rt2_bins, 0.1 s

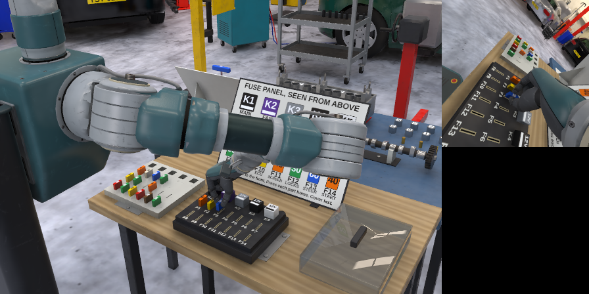R 419 -70 927, -1 3 -100, 5 100 3, 0, tips 15 37 124, 16 56 125, 7 45 63, -10 43 56, -22 42 51. Base. Camera -364 -674 1610, 70 53 -47, 59 -81 -4

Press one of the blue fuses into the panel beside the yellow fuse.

0 128 127 127 128 128 128 255 129 136 122 130 120 122 128 128 128 128 128 128 128 128 128 128 128 128
